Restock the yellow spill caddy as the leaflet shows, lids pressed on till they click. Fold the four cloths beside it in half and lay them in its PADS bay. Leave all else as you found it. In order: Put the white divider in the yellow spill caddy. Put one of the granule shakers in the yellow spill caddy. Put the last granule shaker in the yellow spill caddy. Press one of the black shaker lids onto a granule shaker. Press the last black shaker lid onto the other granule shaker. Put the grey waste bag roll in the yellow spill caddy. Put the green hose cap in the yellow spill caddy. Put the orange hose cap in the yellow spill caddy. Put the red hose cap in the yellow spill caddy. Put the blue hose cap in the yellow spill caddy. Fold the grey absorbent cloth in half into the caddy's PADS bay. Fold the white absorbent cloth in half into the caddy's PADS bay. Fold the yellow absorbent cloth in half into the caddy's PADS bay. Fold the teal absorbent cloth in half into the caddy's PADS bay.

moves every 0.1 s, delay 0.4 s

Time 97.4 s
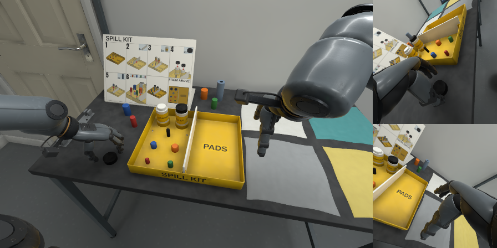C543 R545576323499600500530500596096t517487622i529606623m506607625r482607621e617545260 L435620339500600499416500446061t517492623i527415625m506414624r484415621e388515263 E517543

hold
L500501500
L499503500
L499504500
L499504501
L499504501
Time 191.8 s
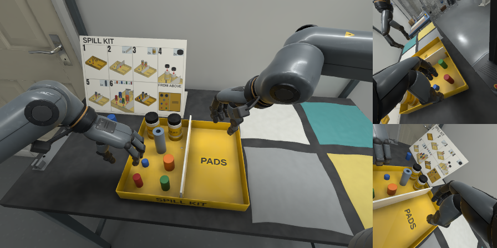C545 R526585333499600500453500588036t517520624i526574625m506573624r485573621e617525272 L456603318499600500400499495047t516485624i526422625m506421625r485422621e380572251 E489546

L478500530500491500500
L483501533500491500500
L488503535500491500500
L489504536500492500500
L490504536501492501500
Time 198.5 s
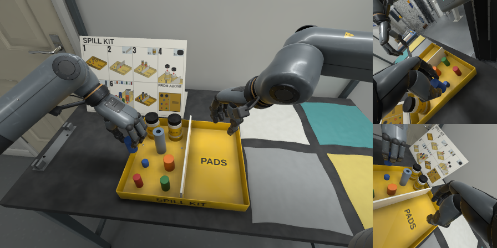C545 R526586333499600500453500588036t517520624i526574625m506573624r485573621e617525272 L460600329500600500405500531023t516473623i525434625m506433624r486438621e390572269 E489546

L499514500
L500507500
hold
hold
hold
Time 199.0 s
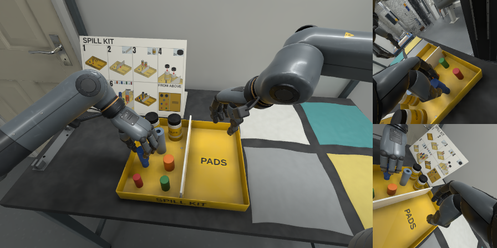C545 R526586333499600500453500588036t517520624i526574625m506573624r485573621e617525272 L467609327501600500406501535023t516473623i525434625m506433624r486438621e393577270 E489546

hold
L499500500500500501500
hold
L500500500500500501500
L500501500500500501500
L500502500t502492498r500501500
L500503500
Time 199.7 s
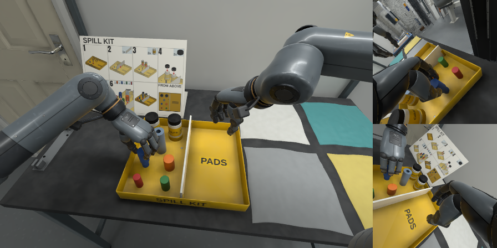C545 R526586333499600500453500588036t517520624i526574625m506573624r485573621e617525272 L467610327500600500406500535023t516473623i525434625m506433624r486438621e393578270 E489546

L500503499
L500503499
L500503500
L500504500
L500504500
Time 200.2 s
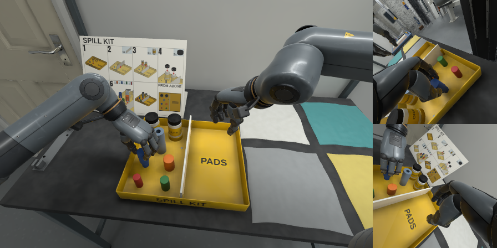C545 R526586333499600500453500588036t517520624i526574625m506573624r485573621e617525272 L467611327499600500406499535023t517473623i525434625m506433624r486439621e393578270 E489546

L500504500
L500503500
L500503500
L500504500
L500504500
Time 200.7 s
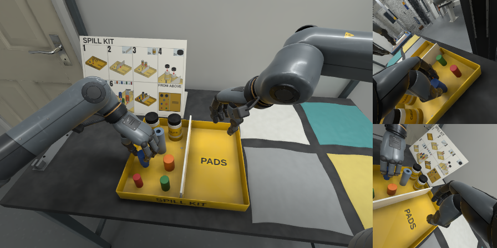C545 R526586333499600500453500588036t517520624i526574625m506573624r485573621e617525272 L467613327499600500406499535023t517473623i525434625m506433624r486439621e393578269 E489546

L500503500
L500503500
L500504499
L500504499
L500503500
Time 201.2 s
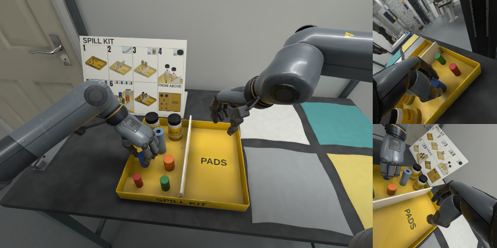C545 R526586333499600500453500588036t517520624i526574625m506573624r485573621e617525272 L467615327499600500406499535023t517473623i525434625m506433624r486439621e393579269 E489546

L500503500t500492498
L500503500
L500500500
hold
hold
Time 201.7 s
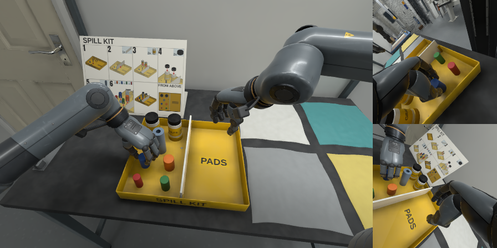C545 R526586333499600500453500588036t517520624i526574625m506573624r485573621e617525272 L467617327499600500406499535023t517473623i525434625m506433624r486439621e393580269 E489546

hold
hold
hold
Lt500493499i500505499m500503499
Lt500497500i500502500m500501500
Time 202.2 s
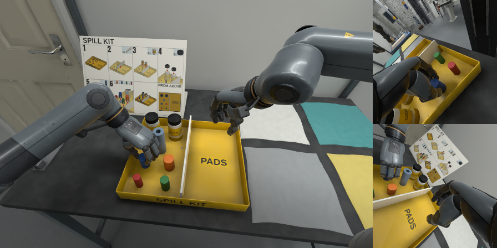C545 R526586333499600500453500588036t517520624i526574625m506573624r485573621e617525272 L467617327499600500406499535023t517473623i525434625m506433624r486439621e393580269 E489546

Lt500501500i500499500m500499500
L499500500r500499500
Lt500502500i500498500m500498500r500497500
Lt500502500i500498500m500498500r500496500
Lt500503500i500496500m500496500r500496500
Lm500497500
Lt500502500r499494500
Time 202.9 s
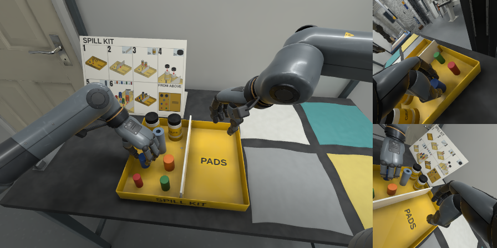C545 R526586333499600500453500588036t517520624i526574625m506573624r485573621e617525272 L466617327499600500406499535026t516474623i525433625m506432625r486439621e393580269 E489546

Li500499500r499493500
Lt501502500i500499500
hold
hold
hold
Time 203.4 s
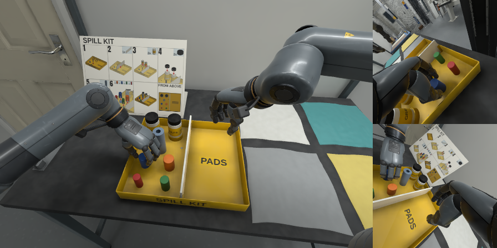C545 R526586333499600500453500588036t517520624i526574625m506573624r485573621e617525272 L466617327499600500406499535033t516477623i526429625m506428625r486432621e393580269 E489546

L500490500
L500479500
L500470499
L501465499
L500462500
L500462500
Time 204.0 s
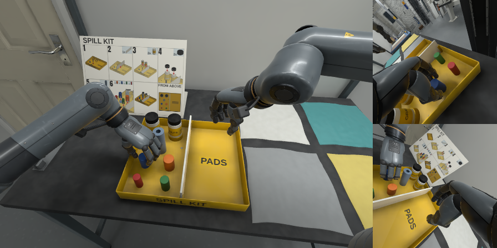C545 R526586333499600500453500588036t517520624i526574625m506573624r485573621e617525272 L466616327499600500406499535035t517479623i526428625m506428625r485427621e393580269 E489546

L500462500
L500464500
L500472500
L500482499
L500491500
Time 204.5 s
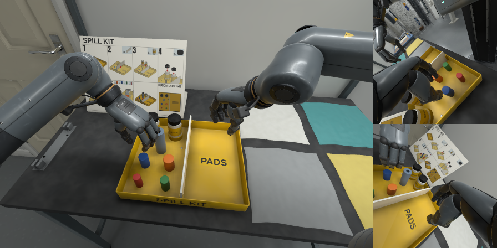C545 R526586333499600500453500588036t517520624i526574625m506573624r485573621e617525272 L467597327499600500406499535035t517479623i526428625m506428625r485427621e393573272 E489546

hold
hold
hold
hold
E498500
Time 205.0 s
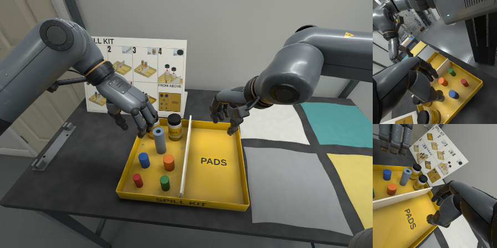C545 R526586333499600500453500588036t517520624i526574625m506573624r485573621e617525272 L467583327499600500406499534035t517479623i526428625m506428625r485427621e393567275 E489546

E481500
E452499
E419498
E395497
E389497
E402497
E433498
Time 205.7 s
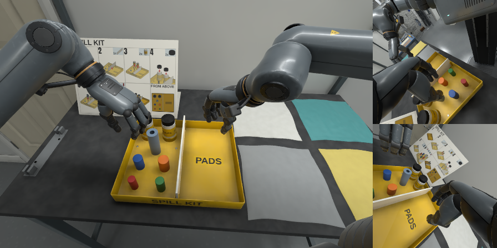C545 R518586334499600500446500584036t517520624i526574625m506573624r485573621e613525280 L459584324499600500404499527035t517479623i526428625m506428625r485427621e390567267 E484546

hold
hold
hold
hold
hold
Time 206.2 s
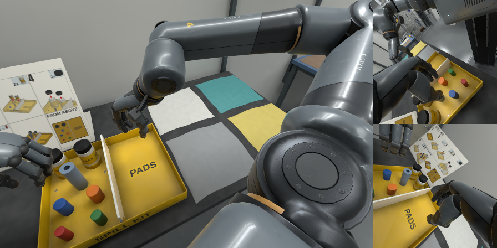C545 R463586329500600499411500546036t517520624i526574625m506573624r485573621e572525330 L417584290499600499403499475035t517479623i526428625m506428625r485427621e386568207 E454545

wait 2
R500500499
R500500497498500500500
R499500494496501501500
R498500492493502501500
R498499488490502501500
R497498484488503502500
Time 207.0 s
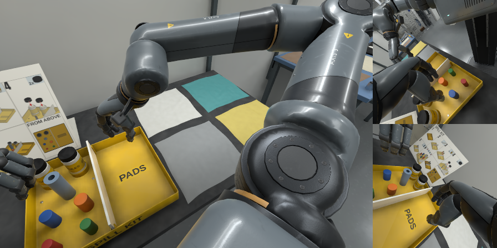C544 R458586326500600499409500542036t517520624i526574625m506573624r485573621e567525333 L414584286499600499404499471035t517479623i526428625m506428625r485427621e387568201 E451545

R496497481485504503500
R495495479482505503500
R494493479480507503500
R492490478477508503500
R490486478475509503500
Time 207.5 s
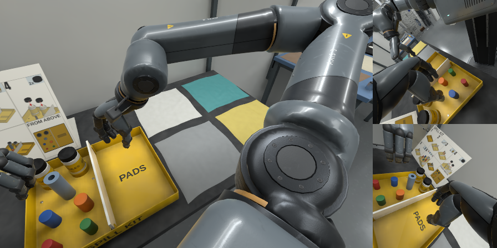C544 R457586320497599484411504545036t517520624i526574625m506573624r485573621e567525333 L414584286499600499404499471035t517479623i526428625m506428625r485427621e387568201 E451545

R489483479473511503500
R488479482471512503500
R486476487469514503500
R484473492467516503500
R482471499466517502500
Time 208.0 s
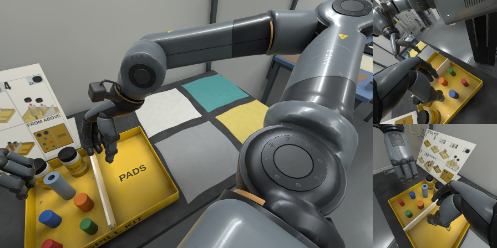C544 R452580307487584448417520552036t517520624i526574625m506573624r485573621e567526334 L414584286499600499404499471035t517479623i526428625m506428625r485427621e387568201 E451545

R481471507465519501500
R480472515463521500500
R480474524461523499500
R481478533461524498500
R483485542460525497500
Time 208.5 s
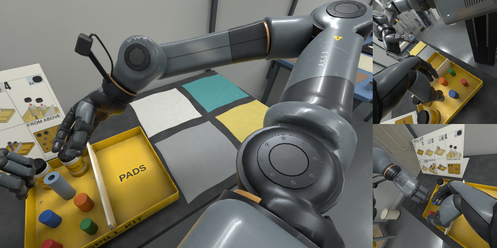C544 R443565300464541416431549553036t517520624i526574625m506573624r485573621e566527334 L414584286499600499404499471035t517479623i526428625m506428625r485427621e387568201 E451545

R485493550459527496500
R489502556459528495500
R494512559458528494500
R499523560458528492500
R505534559458529491500
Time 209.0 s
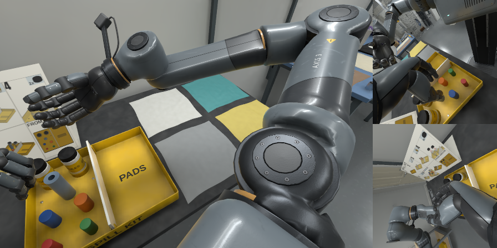C544 R431550316428484432453583529036t517520624i526574625m506573624r485573621e566529335 L414584286499600499404499471035t517479623i526428625m506428625r485427621e387568201 E451545

R512544556458529490500
R519552550458528489500
R525555544459528488500
R530553538462529488500
R535544533466528488500
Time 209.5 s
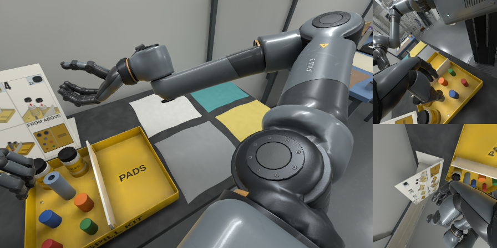C544 R428559351405467502468592477036t517520624i526574625m506573624r485573621e567532336 L414584286499600499404499471035t517479623i526428625m506428625r485427621e387568201 E451545

R538532528470526489500
R539518522474524490500
R541509517477523490500
R541505511478521490500
R541505505477519490500
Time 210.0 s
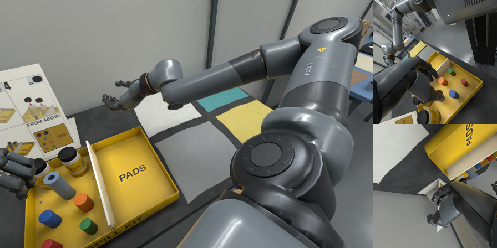C544 R444590376422513561460565435036t517520624i526574625m506573624r485573621e568533335 L414584286499600499404499471035t517479623i526428625m506428625r485427621e387568201 E451545

R542506500476519490500e508488487
R542505495476519490500
R545506488473519489500
R540501485475516492500
R534498482476514493500
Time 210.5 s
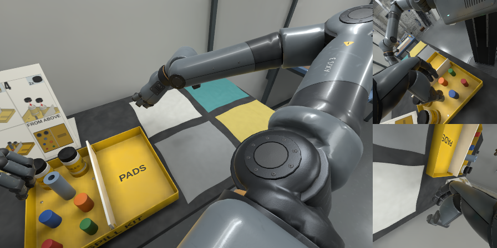C544 R468598385458556571442543431036t517520624i526574625m506573624r485573621e574527329 L414584286499600499404499471035t517479623i526428625m506428625r485427621e387568201 E451545

R529495481477513494500
R523492480479511496500
R519491480481509497500
R515490481483507498500
R512489483485506499500
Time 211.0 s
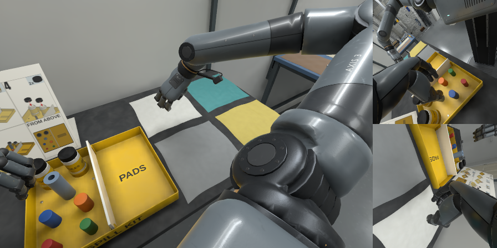C544 R491600377489588546426524437036t517520624i526574625m506573624r485573621e578521322 L414584286499600499404499471035t517479623i526428625m506428625r485427621e387568201 E451545

R509489485487505499500
R507490487490503499500
R505492490492502500500
R503494493494502500500
R502497496496501500500
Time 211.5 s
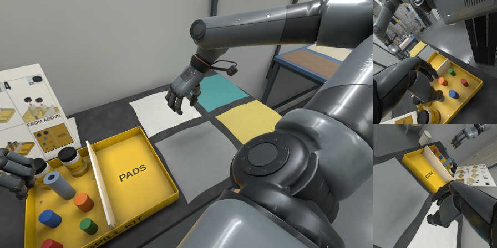C544 R501595365499599514417507445036t517520624i526574625m506573624r485573621e580518317 L414584286499600499404499471035t517479623i526428625m506428625r485427621e387568201 E451545

hold
hold
R500502500t500499500m500501500r500501500 L511500502500499500500t500501500i500499500m500499500r500499500
R500505500t500498500i500501500m500502500 L523502505500498500500t500502500i500497500m500498500r500498500
R500508500r500501500 L532503509500497500500m500498500
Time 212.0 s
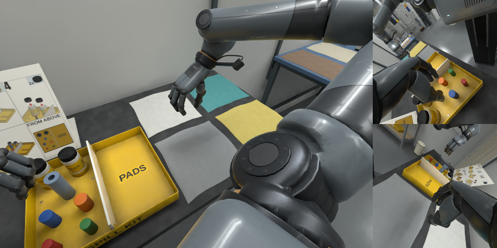C544 R504591360500600500415500448036t517520624i526574625m506573624r485573621e581517315 L414584286499600499404499471035t517479623i526428625m506428625r485427621e387568201 E451545

R500509500r500501500 L539503511500496500500
R500510500 L541503511501495500500e502500511
R500510500 L541503511501495500500
R500510499 L541504511501495499500
R499510500 L542504511501496499500
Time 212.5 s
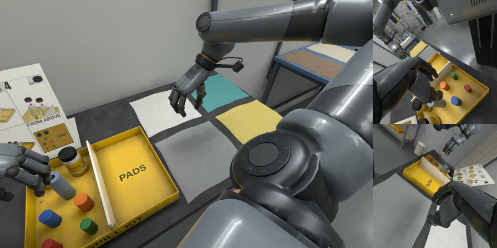C544 R504593360500600500415500448039t516519624i526574625m506575624r485574621e581518316 L423585288499600499405499468038t517480623i526426625m506426625r485426621e388569203 E451545

R499510500 L541503511500496500500
R500510500 L541504511500495500500
R500510500 L541505511501496499500
R500509500 L541505511501496499500
R500509500 L540507512
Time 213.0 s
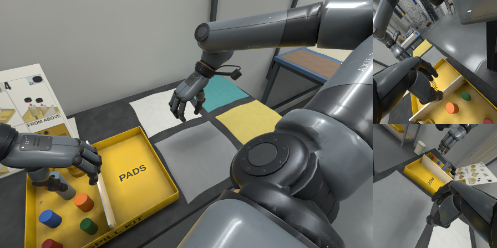C544 R504599360500600500415500448040t516519624i526575625m506575624r485575621e580519318 L446587294500600499408499460039t517481623i526425625m506425625r485426621e390570212 E451545

R500510500 L539509514501498500500
R499510500 L539511514
R499510500 L539511514500499500500
R500510499 L539511514500499499500
R500510499 L538511514
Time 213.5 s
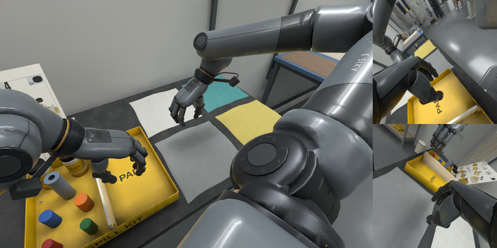C544 R504604360500600500415500448040t516519624i526575625m506575624r485575621e579520319 L469590301500600499412500453039t517481623i526425625m506425625r485426621e395571225 E451545

R500509500 L538511514501498500500
R500509500 L538511514
R500510500 L539511515
R499510500 L539511515501499500500
R499510500 L539511514501498499500
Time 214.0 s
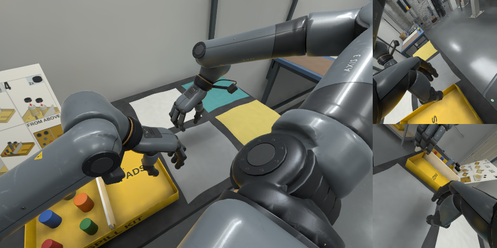C544 R503610359500600500415500448040t516519624i526575625m506575624r485575621e578521321 L490596309500600499413500451039t517481623i526425625m506425625r485426621e405571240 E451545

R500510499501500500500 L537512513e526493519
R500509499 L531517512500499500500e520483517
R500509499 L524523510e515479514
R499510500 L515532507e508479509
R499509500 L507537504e504480506
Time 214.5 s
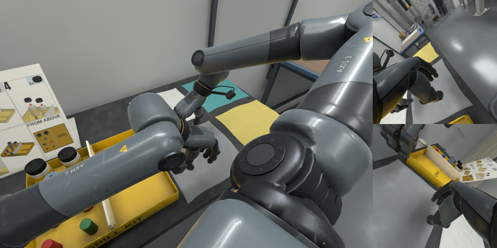C544 R503615359500600500415500448040t516519624i526575625m506575624r485575621e577523323 L512602316500600500414500449039t517481623i526425625m506425625r485426621e420571252 E451545

R499507500 L503530503e505486505
R500505499 L501520502e503489503
L500510500e502494502
Le499496500
hold
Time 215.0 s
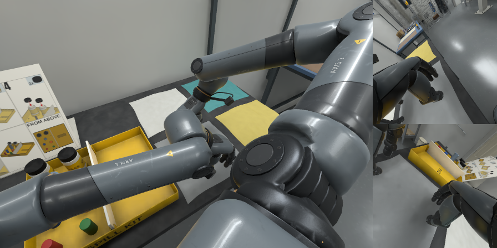C544 R503621359500600500415500448040t516519624i526575625m506575624r485575621e576525325 L524617321499600499414499448039t517481623i526425625m506425625r485425621e428561260 E451545

hold
R499500500 L500500500
R500503500 L500504500
R500506500 L500507500
R500508500 L500508500
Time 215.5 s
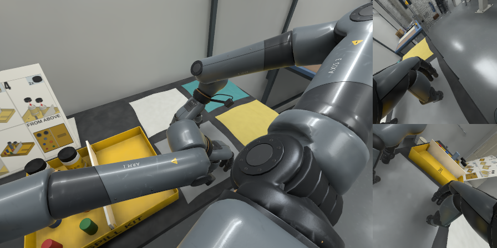C544 R503622359500600501415500448040t516519624i526575625m506575624r485575621e576525326 L524622321500600500414500448039t517481623i526425625m506425625r485426621e429557261 E451545

R500508500 L500508500
R500506500 L500506500
R500503500 L500504500
R500502500 L499504500m500499500
hold
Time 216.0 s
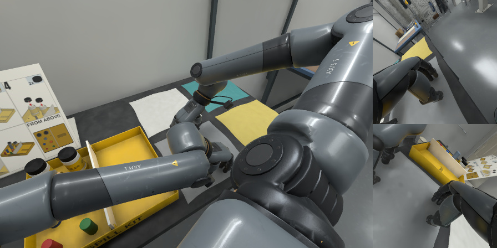C544 R503624359500600500415500448040t516519624i526575625m506575624r485575621e576526327 L524625321500600500414499448039t517481623i526425625m506425625r485425621e430558261 E451545

R500503501
hold
Rt501501500 Lt500501500
hold
Ri500501500
Lt500501501m500498501
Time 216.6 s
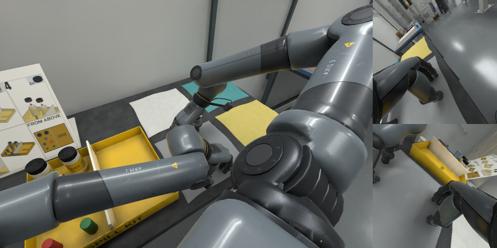C544 R503626360500600501415500448040t516518624i526574625m506575624r485575621e575527328 L524626322501600500414501448039t517481623i526425625m506426624r485426621e430559261 E451545

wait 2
R500502500t500506500i500496500m500496500r500495500 Lt500496500i500505500m500505500r501506500
Lt500495500
R500503500i500496500m500496500 Lm500505500r501506500
Rt500501499i500495500m500496500r500495500 Lt500494500i499506500m500506500r501506500
Ri500495500m500496500 L499504500i500501500m500505500r501506500
Rm500496501r500495500 L499504500t500493500m500506500r501506499
R501502501i499495500m500496500r500495500 Lt500493499m500506499r501506499
Ri499494500m500495500r500495500 Lt500493499m500506499r501506500
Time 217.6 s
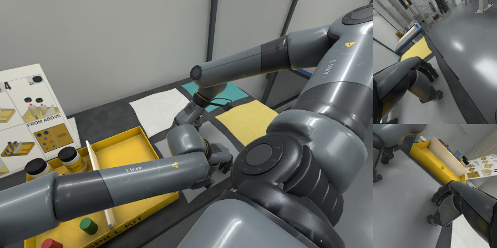C544 R503626359500600501415500448036t516519624i526573625m506571624r485570621e575527328 L524626322500600500414500448035t517479624i526427625m506430625r486432621e430559261 E451545

R502503502m500494500r500495500 Lt500492499m500505500
Ri500498499m500495500r500495500 Lm500504501r500505500
Ri500498499m500495500r500495500 L499503500t500495500m500504501r501506500
Rm500495500r500495500 Lt500496500m500505500
Ri500498500m500495500r500495500 L499504500t500495500m500502499r500505500
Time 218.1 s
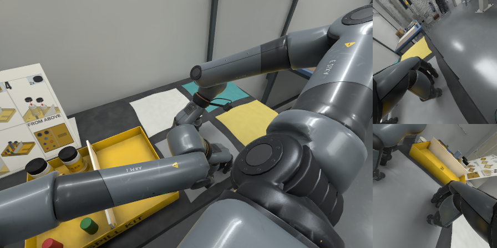C544 R503626359499600500415500448030t516520623i526570625m506564625r486562621e576527328 L525626322500600500414500448023t517472624i526426625m506439624r486441621e430559261 E451545

Ri500499500m500495500r500495500 Lt500495500r500506500
Rm500494500r500495500 Lt500495500
R501503501m500494500r500495500 L499504500t500495500
Rm500494500r500495500 Lt500494499
Rt501506500i500496499m500499499r500504500 Lt500493499
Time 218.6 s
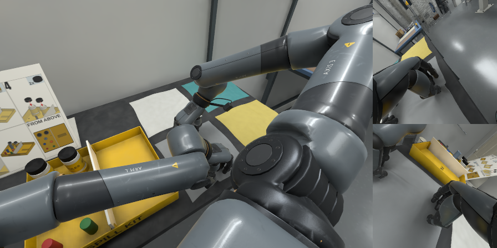C544 R503626359499600500415499448027t516520623i526571625m506556625r487555621e575527328 L525626322500600500414500448015t517466624i526427625m506442625r487449621e430559261 E451545

Rt501516498i499490498m500497498r500505500 L500504501500500500500t500493499
Rt502525494i499485496m500494496r500504500 Lt500495500
Rt502525492i499482495m500493496 Lt500495500
Rt502517494i499487496m500493497r500497500 Lt501495498i500504499m500501500r499488500
R500501501 Lt502485494i499511498m500505499r499489500
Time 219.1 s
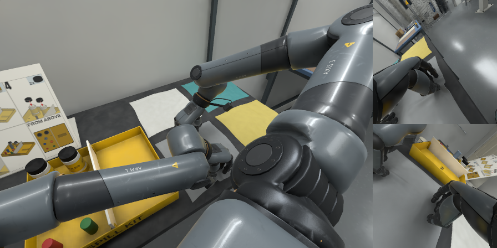C544 R503626359499600500415500448021t517523623i526571625m506550625r487551621e575527328 L525626322500600500414500448008t516459624i526427625m506443624r487453621e430559261 E451545

Rt498488505i501508503m500504502r500499500 Lt503476488i499516496m500508497
R500502501t499498503i500502502m500501501r500499500 Lt503477489i499514497
Rt500508498i500496500m500497499r500499500 Lm500506497
R499503500t501517493i499492498m500495498 L499504499t502485492
Rt501516493i499492497m500494497r500498500 L499504500i499511497
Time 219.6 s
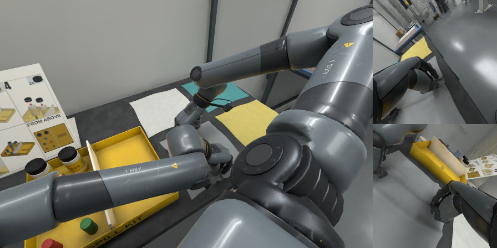C544 R503627359500600500415500448000t519544618i524556621m506545622r487552621e575527328 L525626321501600500414501448000t517451622i525431624m506445624r487443621e430559261 E451545

Rr500498500
Ri499492497
Rr500498500
hold
L499504500
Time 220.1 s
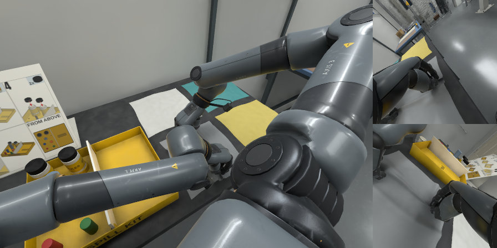C544 R503626359500600501415500448000t518545620i524556622m506545623r487550621e575527328 L525626322501600500414501448000t518446620i525433624m506446624r486442621e430560261 E451545

hold
hold
hold
hold
hold
R500503501
hold
hold
hold
L499505500
L499504500
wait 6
R500499501 L499501500e502495502
R500495501 L499497500e501490502
R500492500 L499494500e499486501
R500491499i499492497 L500491499e499485501
R500489499 L500488499e502484503
R500490499t499494504i500501502m500502502 L500489499e500488501
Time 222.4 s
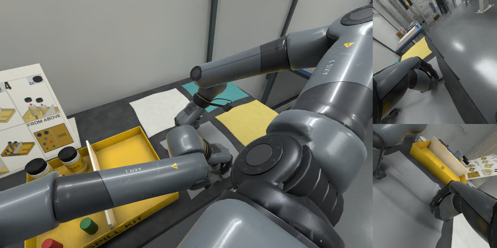C544 R503626359500600500415500448000t518546620i524555622m506545623r487548621e575527328 L525626321501600500414501448000t518446620i525433624m506446624r486442621e430559261 E451545

R500495500 Le501494501
Rt499496503i500499501m500506501r500504500
Rt498499501i500495500
Rt498499501 L500500500
Rt499500500i500498499m500501500
